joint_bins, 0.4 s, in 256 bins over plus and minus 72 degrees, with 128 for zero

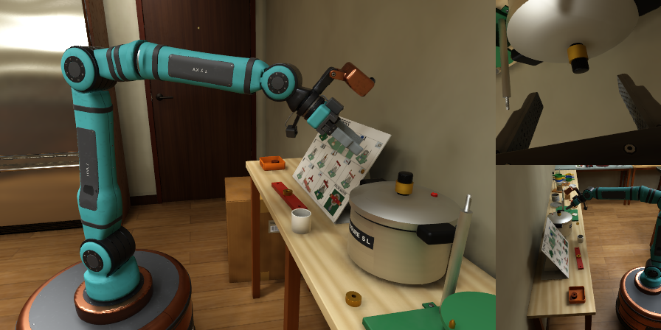R joints -28 0 98 0 30 0, 744 360 282, 70 37 -62, -47 88 0, 81. Camera 1087 -311 464, -69 66 -31, 69 72 -1

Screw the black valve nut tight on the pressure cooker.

done
